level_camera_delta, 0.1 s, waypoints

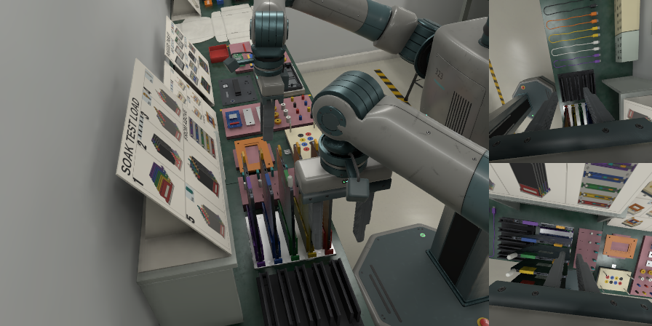R -8 584 785, -9 100 -2, -14 0 99, 26. L 98 538 415, 0 100 0, -99 0 -14, 60. Camera 893, -7 65 75, 99 11 0

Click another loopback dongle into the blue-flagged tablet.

R482581564501499499500 L500500500500500500500
